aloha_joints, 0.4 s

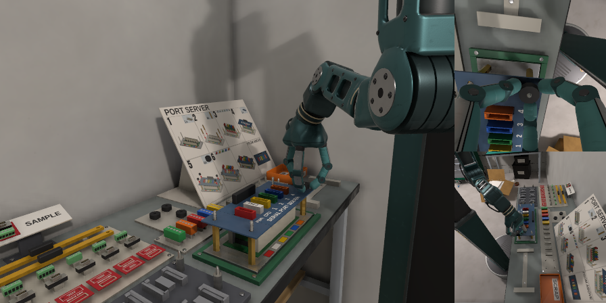R joints 111 -14 114 20 -66 148, 13 -272 90, -1 1 -100, -15 99 1, 26, tips 0 -22 152, 18 10 152, -18 11 151. Torso joints 813. Base. Camera 415 270 320, -35 -91 -22, -93 37 -3
[1.929, -0.236, 1.995, 0.341, -1.155, 2.590, 0.18, 0.000, -0.022, 0.152, 0.018, 0.010, 0.152, -0.018, 0.011, 0.151, 0.813, 0.000, 0.000, 0.000]

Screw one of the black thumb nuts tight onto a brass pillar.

[2.064, -0.088, 1.857, 0.701, -1.691, 1.732, 0.19, 0.000, -0.022, 0.152, 0.019, 0.011, 0.152, -0.019, 0.011, 0.151, 0.813, 0.000, 0.000, 0.000]
